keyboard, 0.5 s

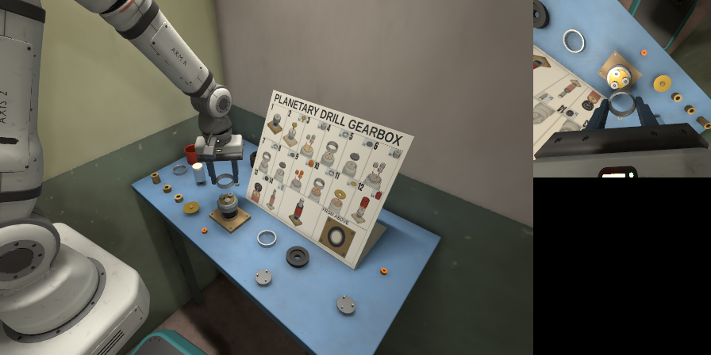R -127 477 588, 0 100 1, -100 0 -4, 48. Base. Camera 593, -2 63 78, 100 3 0

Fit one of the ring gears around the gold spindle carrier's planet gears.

> d4 s33 e4 x4
